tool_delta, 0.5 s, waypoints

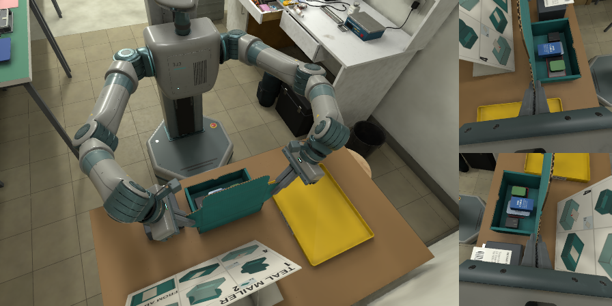R -67 752 275, 44 88 17, 37 0 -93, 2. L 194 752 385, -42 88 -20, -42 0 91, 2. Base. Camera 897, 5 82 57, 100 -7 0

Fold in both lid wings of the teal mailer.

R503486502480500538498 L502514501520501462498 B500500500
